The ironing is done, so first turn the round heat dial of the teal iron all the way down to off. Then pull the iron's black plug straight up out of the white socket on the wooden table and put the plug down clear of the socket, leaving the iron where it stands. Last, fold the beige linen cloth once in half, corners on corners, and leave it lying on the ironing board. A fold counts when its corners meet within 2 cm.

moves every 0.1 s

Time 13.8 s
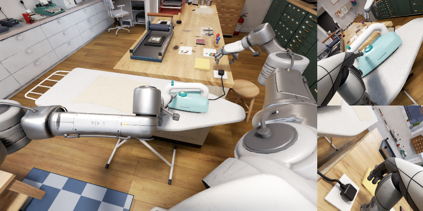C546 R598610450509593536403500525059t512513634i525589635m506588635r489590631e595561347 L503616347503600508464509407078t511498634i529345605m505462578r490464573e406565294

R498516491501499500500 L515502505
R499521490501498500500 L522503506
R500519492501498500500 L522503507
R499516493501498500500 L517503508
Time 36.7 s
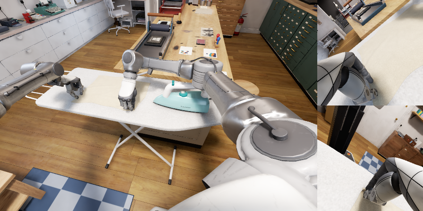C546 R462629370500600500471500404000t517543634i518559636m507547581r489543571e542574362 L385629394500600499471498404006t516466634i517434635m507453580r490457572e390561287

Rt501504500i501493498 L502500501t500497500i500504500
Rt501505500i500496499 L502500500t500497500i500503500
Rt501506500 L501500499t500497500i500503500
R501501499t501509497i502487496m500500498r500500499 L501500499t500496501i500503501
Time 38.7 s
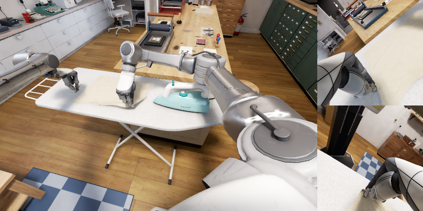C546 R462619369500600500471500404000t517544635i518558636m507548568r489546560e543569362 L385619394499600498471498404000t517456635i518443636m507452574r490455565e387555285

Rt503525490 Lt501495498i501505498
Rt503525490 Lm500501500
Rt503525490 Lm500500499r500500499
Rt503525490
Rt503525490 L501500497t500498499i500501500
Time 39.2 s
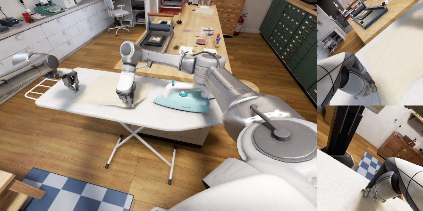C546 R462620369500600500471500404000t517544635i518558636m507548568r489546560e543569362 L385619394499600498471498404000t517456634i518444636m507453574r490455566e386555284

Rt503525490 L502502495t499508500i499491501m500500502r500501502
Rt503525490 L502504493t497519500i498480501m500500505r500501505
Rt503525490 L502505493t496522500i498477500m500500506r500501505
Rt503525490 L501505493m500500502e502502503
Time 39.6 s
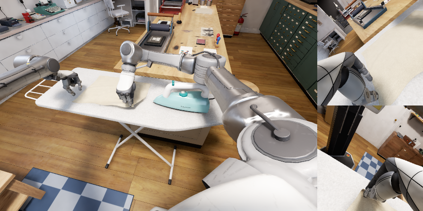C546 R462620369500600500471500404000t517544635i518558636m507548568r489546560e543569362 L386621393499600498471498404017t515472634i516426637m507453579r490457570e385556283

Rt503525490 L501506494499500500500t499506499m500500501e505501503
Rt503525490 L501506495t500501500e505504502
Rt503525490 L501508496
Rt503525490 L500505496i500501499
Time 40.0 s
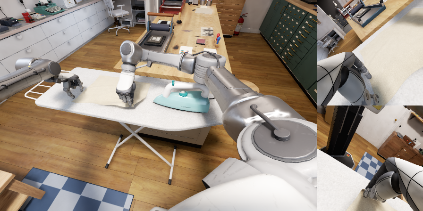C546 R462619369500600500471500404000t517544635i518558636m507548568r489546560e543569362 L386624391499600497471497404026t514479634i516419636m507453580r490457571e384556282

Rt503525490 L500506495
Rt503525490 L500505496i500501500
Rt503525490
Rt503525490 Lt500499500i500501500
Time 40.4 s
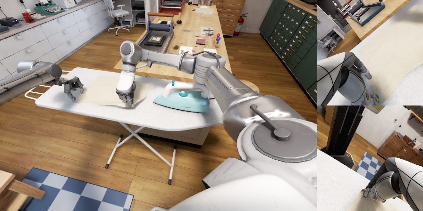C546 R462619369500600500471500404000t517544635i518558636m507548568r489546560e543569363 L386626391499600497471497404026t514478634i516420636m507453580r490457571e384557282

Rt503525490
Rt503525490
Rt503525490 L501500497501500500500
Rt503525490 L500504497
Rt503525490 L500506497501500500500
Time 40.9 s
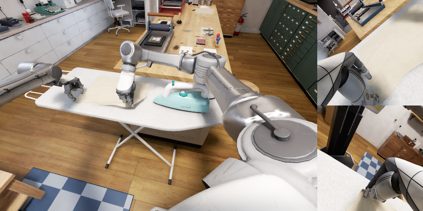C546 R462619369500600500471500404000t517544635i518558636m507548568r489546560e543569363 L386627391499600498471498404025t514478634i516421635m507453580r490457571e384558282

Rt503525490 L501506498
Rt503525490 L501504498
Rt503525490
Rt503525490 L500501497
Rt503525490
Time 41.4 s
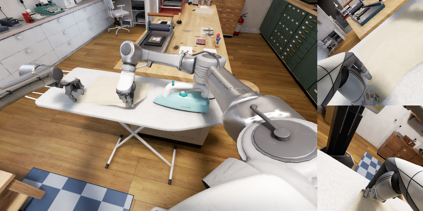C546 R462619370500600500471500404000t517544635i518558636m507548568r489546560e543569363 L386629391500600499471499404024t514478634i516422635m507453580r490457571e384559282

Rt503525490
Rt503525490 L500501497501500500500t500497500i500502500
Rt503525490 Lt501493500i500506500
Rt503525490 L501501498501500499500t501490500i500509500
Rt503525490 L501501500t500496499i500503499
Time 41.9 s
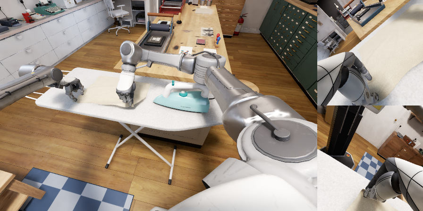C546 R462619370500600500471500404000t517544635i518558636m507548568r489546560e543569363 L386629391500600500471500404018t515474635i516426635m507453580r490457571e384559282

Rt503525490 L502502501t501487497i502511497m500500498r500500498
Rt503525490 L502502502t502478494i503518495m500500496r500500497
Rt503525490 L502501502t502477494i502518495r500500497
Rt503525490 L502500502500500500500t501485496m500500497r500500497
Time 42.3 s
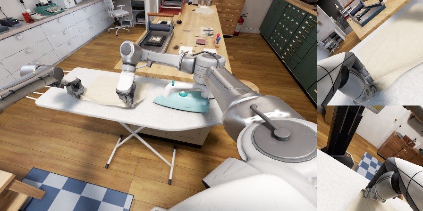C546 R462619370500600500471500404000t517544635i518558636m507548568r489546560e543569363 L386630393500600500471500404000t517458631i518442631m507453576r490457568e386560283

Rt503525490 L502498501499500501500t500490497i501508498m500500497r500500497
Rt503525490 Lt500490497m500500497r500500497
Rt503525490 L501499499t500489496i502510497m500500497r500500497
Rt503525490 Lt500490497i501508497m500500497r500499497
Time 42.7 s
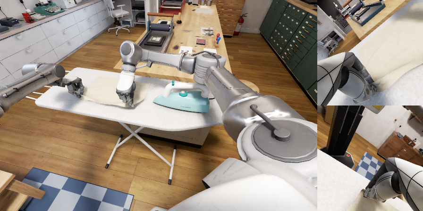C546 R462619369500600500471500404000t517544635i518558636m507548568r489546560e543569363 L387629394500600499471499404000t517458632i518442632m507452573r490457565e389560285

Rt503525490 Lt500494499i501504499m500500497r500499497
Rt503525490 Lt500497500i500501500m500500497
Rt503525490 Lt499499500i500500501m500500497r499499498
Rt503525490 Lt500494499i500505499m500499499r499498500
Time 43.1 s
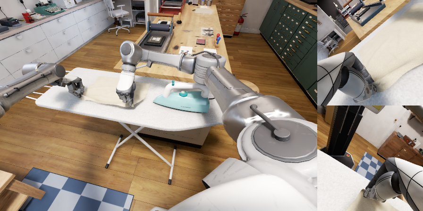C546 R462619370500600500471500404000t517544635i518558636m507548568r489546560e543569363 L387629394500600499471499404000t517458632i518441633m507452569r489455561e389560285

Rt503525490 Lt501487495i502512495
Rt503525490 Lt501484494i502514494r500499500
Rt503525490 Lt501484494m500500499
Rt503525490 L501499498t501484494r500500499
Rt503525490 Lt501484494i503514494
Rt503525490 Lt501484494i503515494
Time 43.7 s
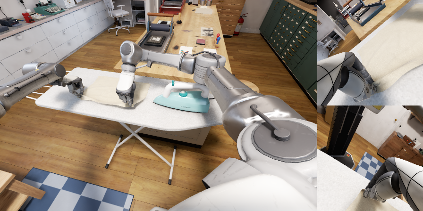C546 R462619370500600500471500404000t517544635i518558636m507548568r489546560e543569363 L387629394500600499471499404000t517457633i518442633m508452568r489454561e389560286

Rt503525490 Lt501484494
Rt503525490 L500497497t501484494
Rt503525490 L501493498t501484494
Rt503525490 L501487498t501484494
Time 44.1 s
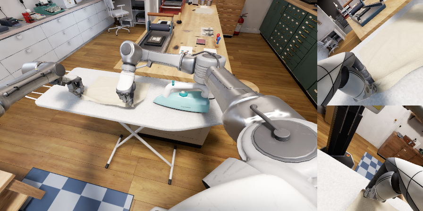C546 R462619369500600500471500404000t517544635i518558636m507548568r489546560e543569362 L387628394500600499471499404000t517457633i519441634m507452568r489454561e389560285

Rt503525490 L501482498t501484493
Rt503525490 L500479497t501483493i502516493
Rt503525490 L501478496t501483493
Rt503525490 L500483495t501484493
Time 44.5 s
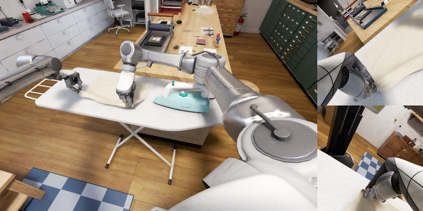C546 R462619369500600500471500404000t517544635i518558636m507548568r489546560e543569362 L387620394499600499471499404000t517457633i519441634m507452568r489454561e387556284

Rt503525490 L500491496t501484493
Rt503525490 Lt501484493
Rt503525490 Lt501484493
Rt503525490 Lt501484493
Rt503525490 Lt501483494
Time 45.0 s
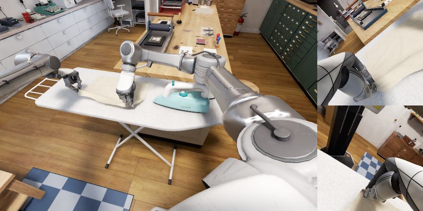C546 R462619369500600500471500404000t517544635i518558636m507548568r489546560e543569362 L387619394500600499471499404000t517457633i519441634m507452568r489454561e386555284

Rt503525490 Lt501483494
R499499497t503525490 L499498496t501483493
R497500488t503525490 L496499487t501483493e490497492
R494501478t503525490 L493500476t501483493e476494481
R492501471t503525490 L491501467t501483493e469493474
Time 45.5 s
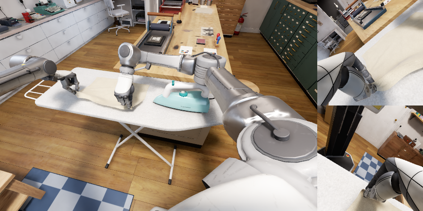C546 R460620364500600500471500404000t517544635i518558636m507548568r489546560e543570362 L385620388499600499471499404000t517456633i519441634m507452568r489454561e380553279

R490500468t503525490 L490501464t501483493
R491501468t503525490 L490501465t501483493
R491502469t503525490 L490501466t501483493
R492502469t503525490 L490502467t501483493
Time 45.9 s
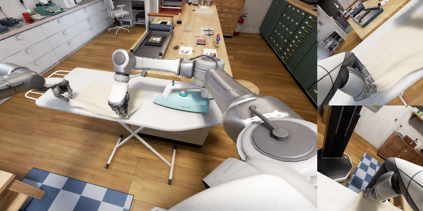C546 R457621353500600501471501404000t517544635i518558636m507548568r489546560e543572362 L382620377499600499471499404000t517456633i519441634m507452568r489454561e368550267

R492501469t503525490 L490502468t501483493
R492500474t503525490 L492501472t501483493
R495499481t503525490 L494499479t501483493
R499494499t503525490 L499494497t501483493
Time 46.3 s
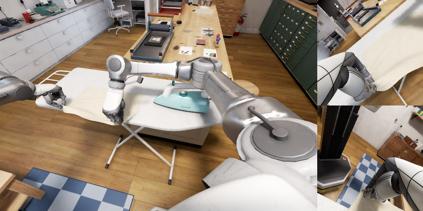C546 R454621343500600501471501404000t517544635i518558636m507548568r489546560e542573362 L378621366499600499471499404000t517456633i519441634m507452568r489454561e361549257

R504489514t503525490 L504488513t501483493
R505490515t503525490 L506490515t501483493
R503495506t503525490 Lt501483493
Rt503525490 L501498499t501483493
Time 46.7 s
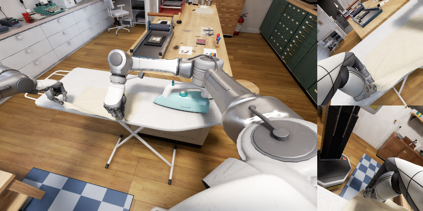C546 R455618347500600500471500404000t517544635i518558636m507548568r489546560e542571362 L379618370500600499471499404000t517456633i519441634m507452568r489454561e363548260

Rt503525490 Lt501483493
Rt503525490 Lt501483493
Rt503525490 Lt501483493
R501500500t503525490 L501500500t501483493
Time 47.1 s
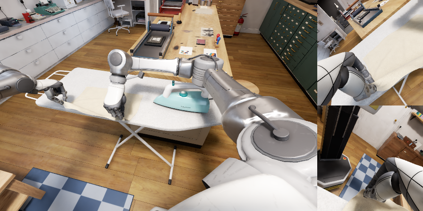C546 R455618347500600500471500404000t517544635i518558636m507548568r489546560e542571362 L379618370500600499471499404000t517456633i519441634m507452568r489454561e363548261

R501500500t503525490 L501501501t501483493
Rt503525490 L500500500t501483493
R501499499t503525490 Lt501483493
Rt503525490 Lt501483493
Rt503525490 Lt501483493
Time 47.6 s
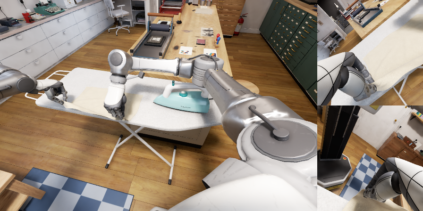C546 R455618348500600500471500404000t517544635i518558636m507548568r489546560e542571362 L379618371500600499471499404000t517456633i519441634m507452568r489454561e363549261

Rt503525490 L501499499t501483493
R501498501t503525490 L501498500t501483493
R502493505t503525490 L502493503t501483493e504497507
R503488510t503525490 L503488506501500500500t501483493e506496509
R505486514t503525490 L504485509502500501500t501483493e507496509
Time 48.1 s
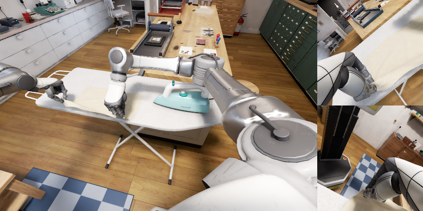C546 R456616350500600500471500404000t517544635i518558636m507548568r489546560e543570362 L379616372500600499471499404000t517456633i519441634m507452568r489454561e364547262

R506486516t503525490 L505486511502500501500t501483493e509497512
R506486518t503525490 L505486512502500501500t501483493
R506487519t503525490 L505486513502500500500t501483493
R506490521t503525490 L505489514503500500500t501483493
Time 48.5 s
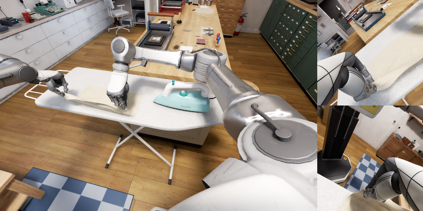C546 R458610357500600500471500404000t517544635i518558636m507548568r489546560e543566363 L381610378499600502471502404000t517456633i519441634m507452568r489454561e367544266

R507493522t503525490 L505493515503500501500t501483493
R507496523t503525490 L505496515503500501500t501483493
R507500523t503525490 L506499515503500501500t501483493
R507504523t503525490 L505504516503500501500t501483493
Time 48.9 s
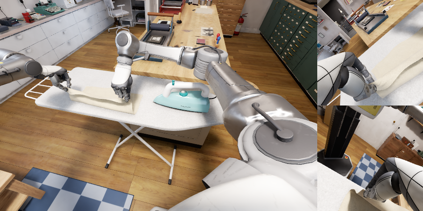C546 R461609367500600500471500404000t517544635i518558636m507548568r489546560e543564364 L383609384498600506471505405000t518456633i519441634m507452568r489454561e371545270

R507508523t503525490 L506508516503500501500t501483493
R507512522t503525490 L506511515503500501500t501483493
R507515521t503525490 L505514514503499501500t501483493
R506517520t503525490 L505517513t501483493
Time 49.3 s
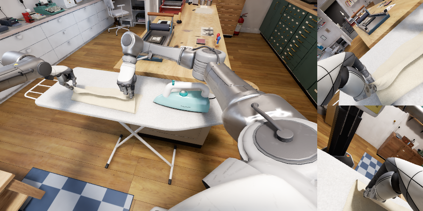C546 R463614377500600500471500404000t517544635i518558636m507548568r489546560e541565363 L385613392497600509471508405000t518456633i519441634m507452568r489454561e376550276

R506518519t503525490 L504519512503500500500t501483493
R506519518t503525490 L504519511t501483493
R505520515t503525490 L503520510503500501500t501483493
R504520513t503525490 L504521509t501483493
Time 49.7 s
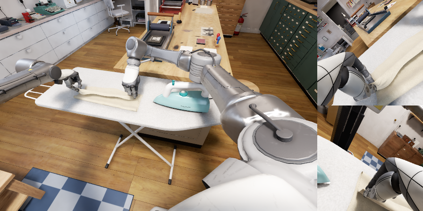C546 R466622385500600499471499404000t517544635i518558636m507548568r489546560e538568363 L386622397497599512471510405000t518456633i519441634m507452568r489454561e383557281

R503518510t503525490 L503518506502500501500t501483493e520515512
R502510505t503525490 L502511502t501483493e515508509
Rt503525490 Lt501483493
R500499498t503525490 Lt501483493
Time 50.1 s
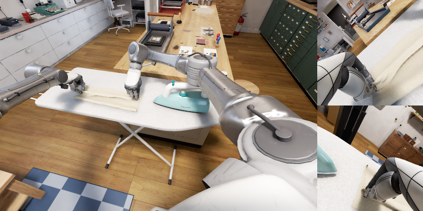C546 R467628388500600500471500404000t517544635i518558636m507548568r489546560e536570362 L387627400496599513470512405000t518456633i519441634m507452568r489454561e387561283

Rt503525490 Lt501483493
Rt503525490 Lt501483493
Rt503525490 L501499497t501483493
R499498498t503525490 L501498496t501483493
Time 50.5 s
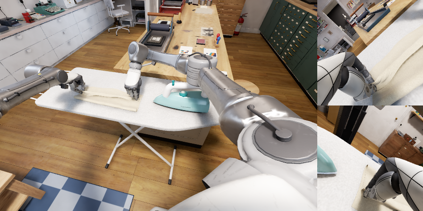C546 R466628388500600500471500404000t517544635i518558636m507548568r489546560e536570362 L387627400496599513471512405000t518456633i519441634m507452568r489454561e387561283

Rt503525490 L500498495t501483493
Rt503525490 Lt501483493
Rt503525490 Lt501483493
Rt503525490 Lt501483493
Rt503525490 Lt501483493
Rt502520492i504478491m500500501r500500501 Lt501487495i501513495m499500501r500500501
Rt500506496i501493496m500499506r500499505 Lt499498499i499503499m499501506r500502505
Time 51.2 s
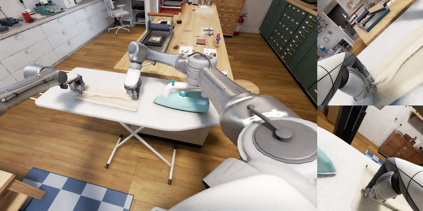C546 R466627388500600500471500404000t517544635i517558636m507548568r489546560e536570362 L387627399496599513471512405000t517456633i519441634m507452568r489454561e386560283

Rt498492499i499507499m500501508r500497508 Lt498508501i498493501m499501510r500500507
Rt498488499i499510499m500499510r500499506 Lt498511501i498490501m500501506r500502509
Rt498487500i499511499r500499506 Lt498511501i498489501r500501505
Rt499494500i499506500 Lt499505501i499495501m500500502r500502503
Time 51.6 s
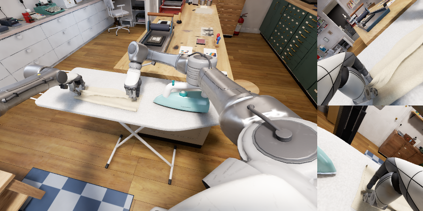C546 R466627388500600500471500404007t516534634i517567635m507547579r489544568e536570362 L387627399496599513471512405008t516467634i517432635m507453576r489456570e386560283

Rm500500501 Lt500501500
Li500501500m500500502
Lm500500502
Lm500500502
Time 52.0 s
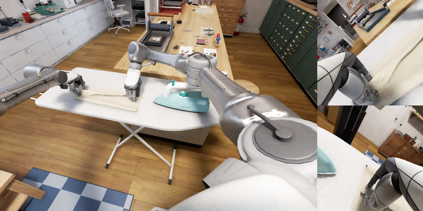C546 R466627388500600500471500404010t516532634i516569635m507547580r489544571e536570362 L387627399496599513471512405009t516468634i517431635m507453579r489457571e386560283

R500497498 L501497497
R500495498 L501495497
R500491498 L500492497
R499489498 L499489497
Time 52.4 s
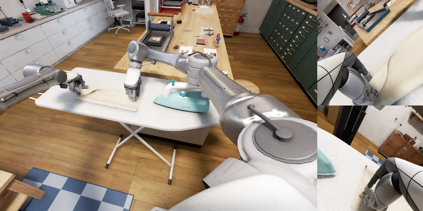C546 R466626388500600500471500404010t516532634i516569635m507547580r489544571e536569362 L387626399496599513470512405009t516467634i517431635m507453580r489457571e385560283

R498484499 L497484498
R497480499 L494479499
R496479499 L491477499
R495480499 L489479499
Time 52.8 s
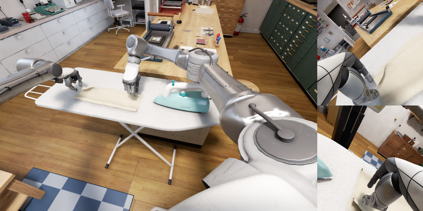C546 R465620388500600500471500404010t516532634i516569635m507547580r489544571e536566363 L385620400496599513470512405009t516467634i517431635m507453580r489457571e385556283

R496485499 L490485499
R497490499 L493490499
R498495499
L499497498
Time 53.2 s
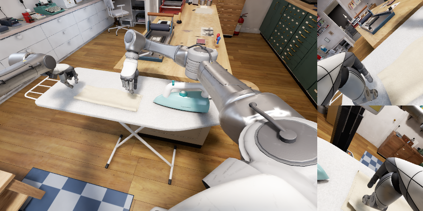C546 R464615388500600500471500404010t516532634i516569635m507547580r489544571e534564363 L381615400496599513470512405009t516467634i517431635m507453580r489457571e386555284

hold
hold
L501498497
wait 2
L501497497
hold
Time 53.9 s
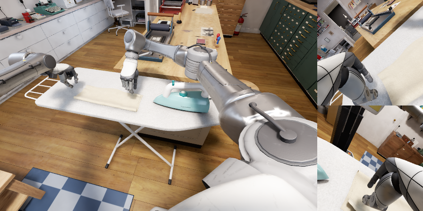C546 R464615388500600500471500404010t516532634i516569635m507547580r489544571e534564363 L381615401496599513471511405009t516467634i517431635m507453580r489457571e386555284

hold
hold
R506508503502500501500
R512516509503500502500
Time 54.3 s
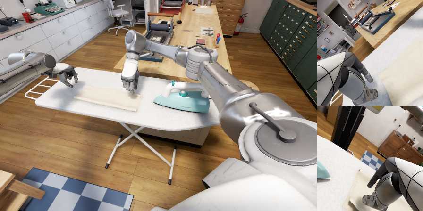C546 R465617390499600502471501404010t516532634i516569635m507547580r489544571e535564363 L381615401496599513471512405009t516467634i517431635m507453580r489457571e386555284

R515521512504500503500
R513519511504500502500
R509516508503500501500
R504513506
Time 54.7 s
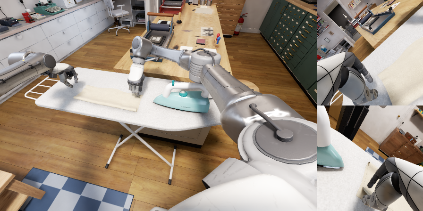C546 R469625395497600506471504404010t516532634i516569635m507547580r489544571e538567363 L381615401496599513471511405009t516467634i517431635m507453580r489457571e386555284

R502511504 L500499496
R501509504
R501506502
R500503501
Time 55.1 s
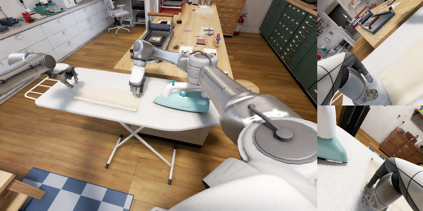C546 R470629397497600506471504404010t516532634i516569635m507547580r489544571e536569362 L381615401496599513471512405009t516467634i517431635m507453580r489457571e386555284

R501501500
R501500500
hold
Ri500498500
R500499499
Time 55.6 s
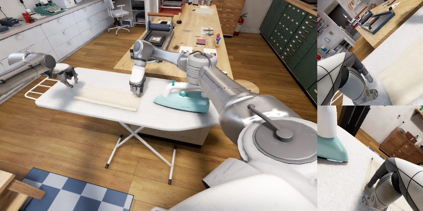C546 R470629397497600506471504404010t516532634i516570635m507547580r489544571e536569362 L381615401496599513471512405009t516467634i517431635m507453580r489457571e386555284

R500498499
R500494499i500498500
R500488498
R497481496
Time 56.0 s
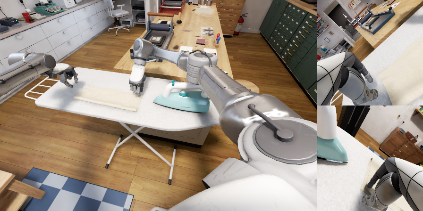C546 R470627397497600506471505404010t516532634i516568635m507547580r489544571e536568362 L381615401496599513471511405009t516467634i517431635m507453580r489457571e386555284

R494476495i500501500
R492474494i500501500
R491476494
R494484495
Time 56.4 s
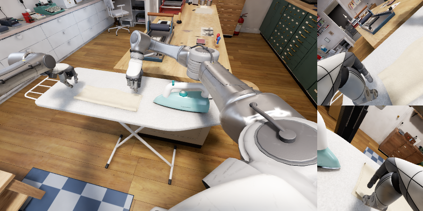C546 R468618396497600506471505404010t516532634i517568635m507547580r489544571e536563363 L381615401496599513471512405009t516467634i517431635m507453580r489457571e386555284

hold
hold
hold
hold
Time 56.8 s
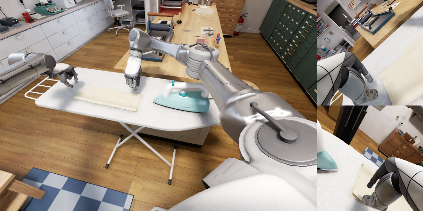C546 R467616396497600506471505404010t516532634i517568635m507547580r489544571e535563363 L381615401496599513471511405009t516467634i517431635m507453580r489457571e386555284

R500489491t500498500i500502500 L498487496t500503500i500498500
R499478483t499495500i500506500 L494474494t499506500i500494500
R499467476t499492500i500509500 L491460493t499509500i500491500
R499462471t498490500i499511500 L490455492t498510500i499489500
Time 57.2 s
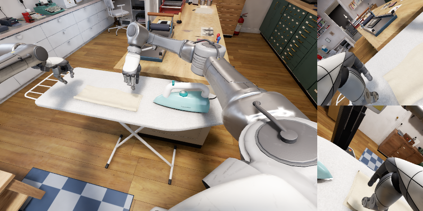C546 R466609390497600506471505404017t515527634i517574635m507547580r489544571e540560364 L379606400496599513471512405017t515473634i517426635m507453580r489457571e384550282

R498458469t498489500i499511500 L489452492t498511500i499489500e501474502
R498457469t498489500i499511500 L489454492t498511500i499489500
R498457468 L490461494i500493500
R498456468i500504500 L494471495
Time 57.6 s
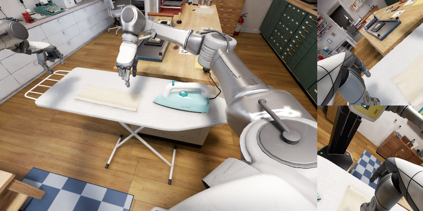C546 R466592379497600507471505404037t513515634i516587636m507547580r489544571e546553364 L374588398496599514470512405037t513486634i516412635m507453580r489457571e382540281

R498458470 L497484496t500501500
R498461472
R499468476
R499476481
